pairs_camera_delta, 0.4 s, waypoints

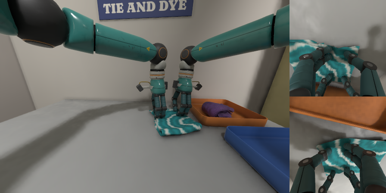R 151 64 438, -12 97 23, 18 25 -95, 29, tips 0 -24 145, 12 23 147, -12 23 147. L 53 70 418, 3 96 29, -19 -28 94, 30, tips 0 24 145, 12 -23 146, -12 -23 147. Base. Head 6 17. Camera 208, 0 -96 -29

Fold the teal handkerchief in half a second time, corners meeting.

R: position x=+0 y=+2 z=+1 grip=-8 thumb thumb_x=+0 thumb_y=+4 thumb_z=+0 index index_x=+0 index_y=-4 index_z=+0 middle middle_x=+0 middle_y=-6 middle_z=+0 | L: position x=+0 y=+3 z=+1 rotation rx=-0.1 ry=+0.0 rz=+0.0 grip=-9 thumb thumb_x=+0 thumb_y=-4 thumb_z=+0 index index_x=+0 index_y=+4 index_z=+0 middle middle_x=+0 middle_y=+5 middle_z=+0 | base forward=+0 left=+0 turn_left=+0.0
